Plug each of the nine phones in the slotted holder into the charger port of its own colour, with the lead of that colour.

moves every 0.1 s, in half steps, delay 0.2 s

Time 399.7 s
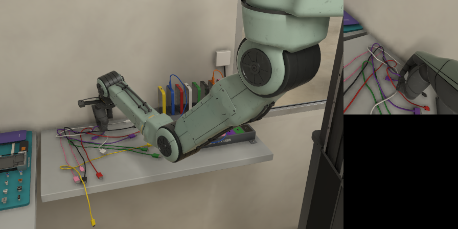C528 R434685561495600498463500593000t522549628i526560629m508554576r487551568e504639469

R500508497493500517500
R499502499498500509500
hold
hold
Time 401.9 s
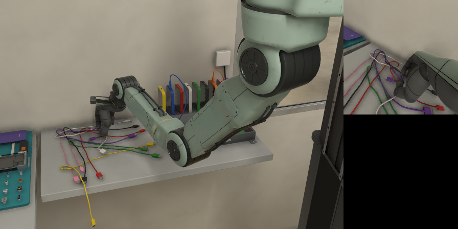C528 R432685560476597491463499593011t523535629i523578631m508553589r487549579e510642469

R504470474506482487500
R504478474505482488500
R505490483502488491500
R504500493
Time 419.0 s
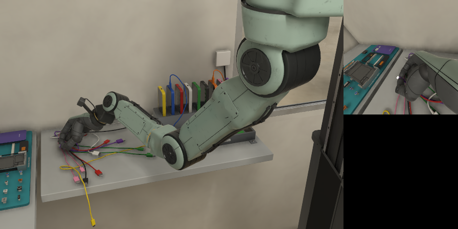C528 R403685533443569455453517587000t521542631i525565630m508554576r487552567e507642466

hold
hold
hold
hold
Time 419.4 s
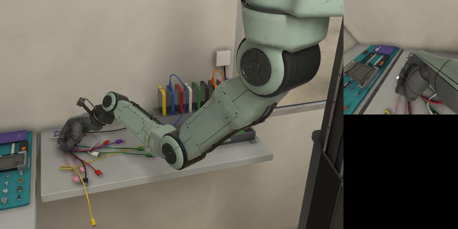C528 R403685533443569455453517587000t521542631i525565630m508554576r487552567e507642466

hold
hold
hold
hold
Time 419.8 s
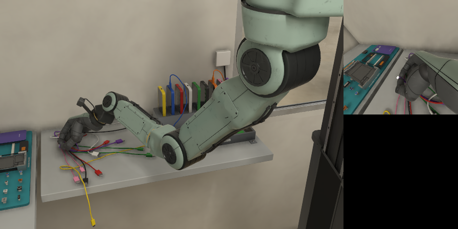C528 R403685533443569455453517587000t521542631i525565630m508554576r487552567e507642466

hold
R500498500505494497500
R500498500511488494500
R497496500519482488500
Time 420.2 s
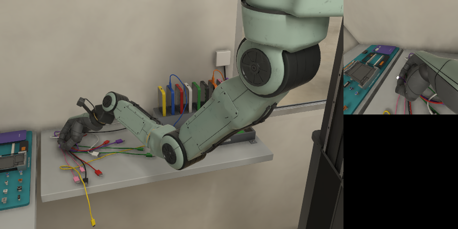C528 R403685533443569455453517587000t521542631i525565630m508554576r487552567e507642466

R497496500529472483500
R497494500536464478500
R499496499541460475500
R497494500538462478500
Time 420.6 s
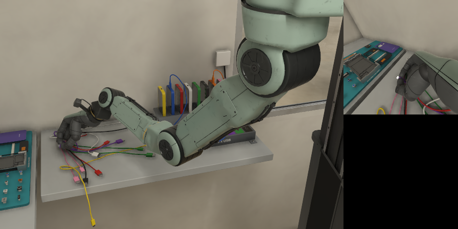C528 R403685533456580459442509581000t521542631i525565630m508554576r487552567e504640468

R499496499531468480500
R499498499523478486500
R500498500515486492500
hold
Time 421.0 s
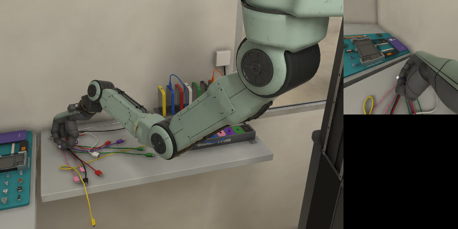C528 R404685533481595475422501563000t521542631i525565630m508554576r487552567e499636469

R500498500501498499500
hold
R499500499
hold
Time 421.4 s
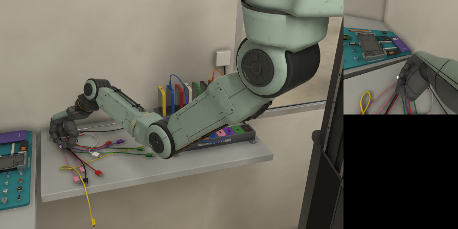C528 R404685534486597480418500558000t521542631i525565630m508554576r487552567e498635469

hold
R499502499501506499500
R496504499503512497500
R494508498505518494500
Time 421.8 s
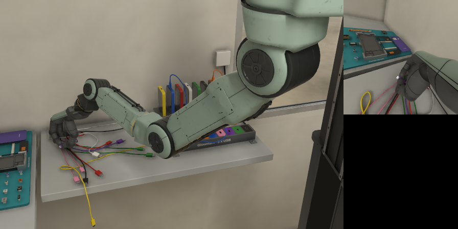C528 R404685534486597480419500558000t521542631i525565630m508554576r487552567e498635469

R491510498508524494500
R490514496509528492500
R491516498508528491500
R493516496505524494500
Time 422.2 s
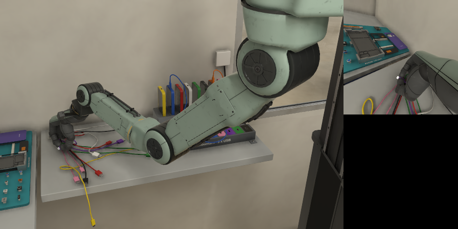C528 R402687534487598487429500570000t521542631i525565630m508554576r487552567e497637465

R494514498505520497500
R497512497504512498500
R499508499501506499500
hold
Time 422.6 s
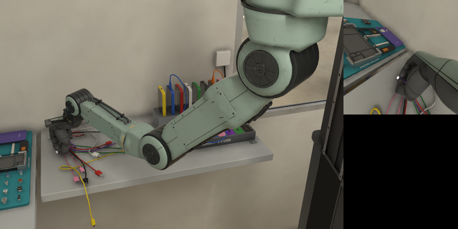C528 R401690533490599493442500581000t521542631i525565630m508554576r487552567e494638461

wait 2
R500502500
R501500499t502512492i501492495m500500502r500499503
Rt501501498i499504499m500496505r500497507
R500498500t501493498i499512500m500499511r500498507
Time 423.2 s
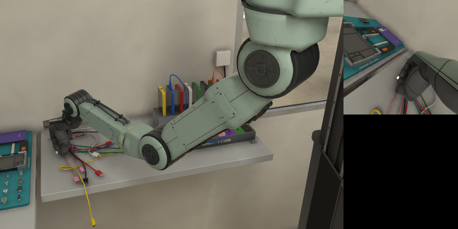C528 R401691533490599493443500582000t521542631i525565630m508554576r487552567e494638460

R500496500t501491499i498513501r500497509
R500492500i498511501m500501507r500499506
R506484502500504500500t500497500i499504500r500499505
R517474507500508500500m500500502
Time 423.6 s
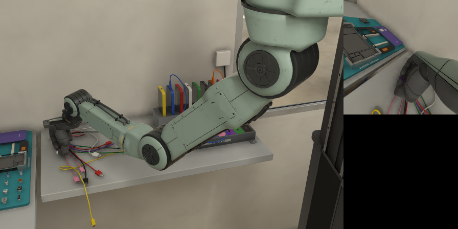C528 R401690533490599493443500582009t522536629i523577630m508552587r487548577e494638460

R538466515500516500500i500499500
R559460523500524500500
R584462532500534500500
R603466541499542499500
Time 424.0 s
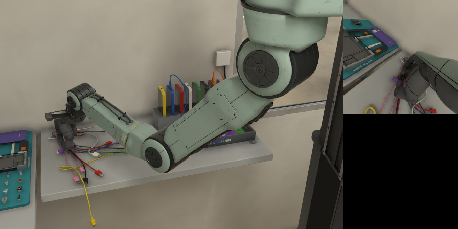C528 R407684536489599494451500587012t522535628i523579630m508552589r487548580e496640460

R613472544499546499500
R619478547499546499500
R615486546500546497500
R604488542500542497500
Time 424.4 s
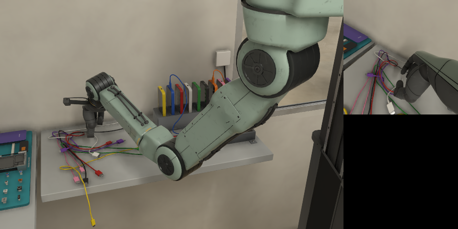C528 R430677545487599498481500598012t522535628i523579631m508552589r487548580e504645459

R583496533500534497500
R561502525500524497500
R536508513500514497500
R516508506501508499500
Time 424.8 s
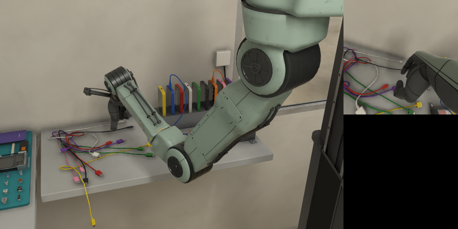C528 R451675553487599501510500600012t522535628i523579631m508552589r487548580e511648460

R504506501
hold
hold
hold
